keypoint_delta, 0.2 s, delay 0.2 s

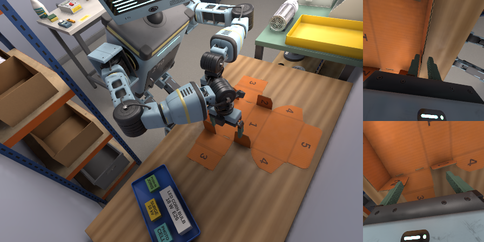R 45 691 463, 4 100 -3, 78 -5 -63, 110. L 17 702 641, -1 100 -1, -78 0 62, 21. Base. Camera 776, -16 78 60, 98 20 0

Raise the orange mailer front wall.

R542496470482483517474515523 L500552499504500499497500504 B500500500
